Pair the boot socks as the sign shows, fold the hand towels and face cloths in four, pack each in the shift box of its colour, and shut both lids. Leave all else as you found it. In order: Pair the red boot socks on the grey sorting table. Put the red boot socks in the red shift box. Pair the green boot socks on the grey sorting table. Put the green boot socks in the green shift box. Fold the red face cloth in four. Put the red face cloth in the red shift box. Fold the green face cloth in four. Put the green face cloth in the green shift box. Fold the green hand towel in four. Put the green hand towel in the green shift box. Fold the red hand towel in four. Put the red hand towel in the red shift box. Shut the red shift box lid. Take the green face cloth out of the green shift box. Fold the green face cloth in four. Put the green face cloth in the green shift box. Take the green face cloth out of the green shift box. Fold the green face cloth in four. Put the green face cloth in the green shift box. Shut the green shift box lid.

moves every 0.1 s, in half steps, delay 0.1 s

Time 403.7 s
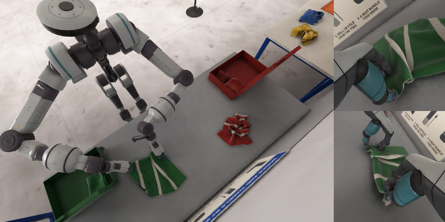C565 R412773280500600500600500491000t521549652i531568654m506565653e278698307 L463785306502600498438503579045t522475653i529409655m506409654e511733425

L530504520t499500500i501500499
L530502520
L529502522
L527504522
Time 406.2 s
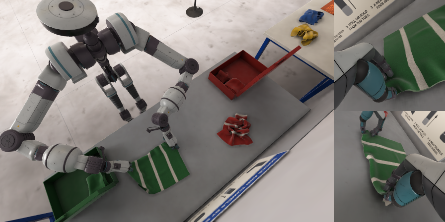C565 R412773280500600500600500491000t521549652i531568654m506565653e278698307 L484786319501600498438502578028t521468654i529420655m506420655e520730445

Lt501493499i500507499m500506499
L504506497t501493500i500506500m500506500
L505506495t500495500i500505500m500505500
L505504495t500495500i500505500m500505500
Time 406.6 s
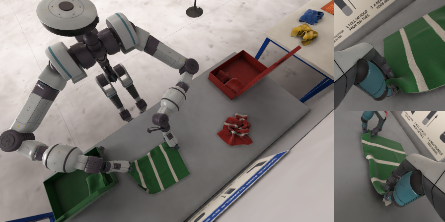C565 R412773280500600500600500491000t521549652i531568654m506565653e278698307 L485786319501600498438503579015t521462654i529428655m506426655e520730444

L505506495t500493500i500505500m500505500
L505506495i500505500m500505500
L504506497t500493499i500505500m500505500
L504506497t500497499i500506500m500506500
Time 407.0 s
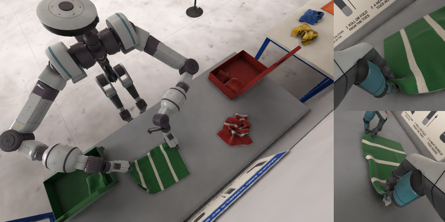C565 R412773280500600500600500491000t521549652i531568654m506565653e278698307 L486786318501600498438503579007t521459654i529433655m506431655e520730444

L504506497i500506499m500506499
Li500506499m500506499
Lt501491498i500505498m500502499
Lt502478493i500513495m500505497
Lt503467488i499520491m501509495
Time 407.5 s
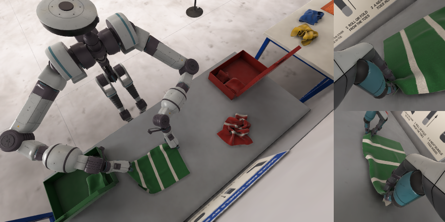C565 R412773280500600500600500491000t521549652i531568654m506565653e278698307 L486786317502600498438503579002t522458654i530437655m506435654e520730444

Lt504464486i498522490m501510495
Li498522490m501510495
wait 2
Li498523489m501510495
Lt504465486
hold
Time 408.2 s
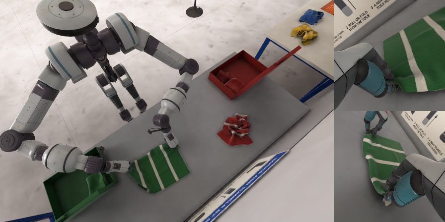C565 R412773280500600500600500491000t521549652i531568654m506565653e278698307 L486786317502600498438503579000t522457654i530437655m506436654e520730444

R502498498500502500500 L502502500502500500500
R505496495 L504494501
R507492493498504500500 L508482501502502500500
R509488491498504500500 L510470503
R511484491500504500500 L509462507502504502500
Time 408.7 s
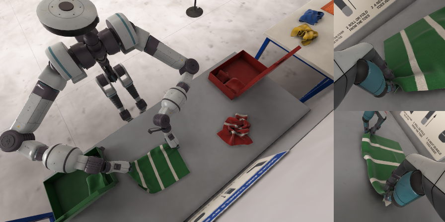C565 R413772279500600499599500489000t521549652i531568654m506565653e278698306 L487783318501600499439502579000t522457654i530436655m506436654e521728444

R511484489500506500500 L507464507
R514484488500506500500 L509464505502504502500
R516482488500504500500 L511464506e516474504
R518480488500504500500 L515464508502504500500
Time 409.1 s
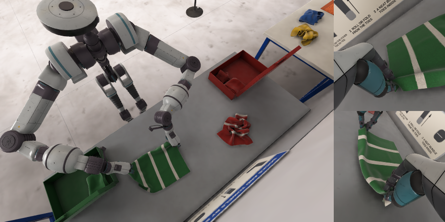C565 R416768276500600500599500485000t521549652i531568654m506565653e281698305 L489775319500600500441500581000t522457654i530436655m506436654e524723446

R518480488e515492490 L515466506502504500500
R519480490500502500500 L518466504502504500500
R522478489 L518468504500504500500
R522480489500502500500 L520468503500504500500
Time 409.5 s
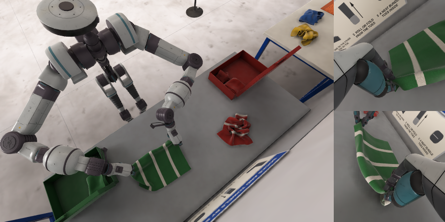C565 R420764274500600500599500483000t521549652i531568654m506565653e284697303 L492768321500600501443500582000t522457654i530436655m506436654e527719447

R524478489500504500500 L520468501500504502500
R525476491 L522468501500504500500
R525476491498502500500 L524472501502504500500
R525478493 L524472501500504500500
